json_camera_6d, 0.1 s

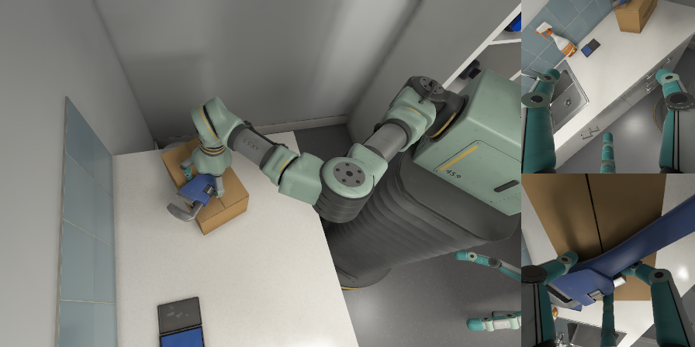R -132 16 803, -17 51 84, 98 16 9, 65, tips 0 -57 146, 22 15 145, -32 19 145. L 397 238 567, -82 20 53, 5 -91 42, 142, tips 0 82 147, 71 -41 147, -71 -41 147. Camera 909, 10 -41 -91
{"right": {"position": [-0.132, 0.016, 0.803], "rotation": [0.087, -0.842, 0.532, 0.982, 0.161, 0.095], "gripper": 0.065, "thumb": [0.000, -0.057, 0.146], "index": [0.022, 0.015, 0.145], "middle": [-0.032, 0.019, 0.145]}, "left": {"position": [0.397, 0.238, 0.567], "rotation": [-0.568, -0.374, -0.733, 0.053, -0.906, 0.421], "gripper": 0.142, "thumb": [0.000, 0.082, 0.147], "index": [0.071, -0.041, 0.147], "middle": [-0.071, -0.041, 0.147]}}

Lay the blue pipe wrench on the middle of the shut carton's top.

{"right": {"position": [-0.131, 0.016, 0.804], "rotation": [0.086, -0.843, 0.531, 0.982, 0.162, 0.098], "gripper": 0.050, "thumb": [0.000, -0.014, 0.137], "index": [0.004, -0.014, 0.128], "middle": [-0.016, -0.009, 0.134]}, "left": {"position": [0.398, 0.238, 0.567], "rotation": [-0.566, -0.375, -0.734, 0.053, -0.905, 0.421], "gripper": 0.142, "thumb": [0.000, 0.082, 0.147], "index": [0.071, -0.041, 0.147], "middle": [-0.071, -0.041, 0.147]}}
